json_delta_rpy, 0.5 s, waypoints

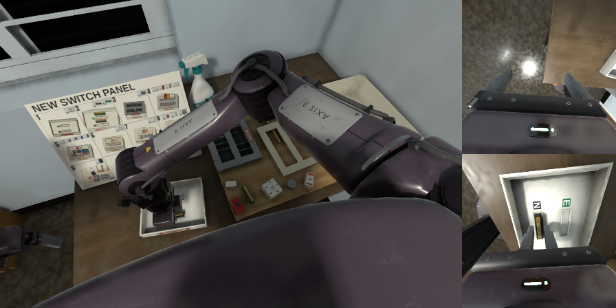R 335 90 36, 0 0 -100, 98 -18 0, 20. L 332 422 127, 0 0 -100, 0 -100 0, 110. Base. Head -20 60. Camera 117 -19 698, 47 -17 -87, -34 -94 0

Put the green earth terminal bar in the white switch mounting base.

{"right": {"position": {"x": -6.8, "y": -51.9, "z": 72.6}, "rotation": {"roll": 0.1, "pitch": -0.1, "yaw": 22.2}, "grip": 0.23}, "left": {"position": {"x": -0.1, "y": -0.2, "z": -0.1}, "rotation": {"roll": 0.1, "pitch": 0.0, "yaw": 0.0}}, "base": {"forward": -0.2, "left": 0.0, "turn_left": 0.0}}
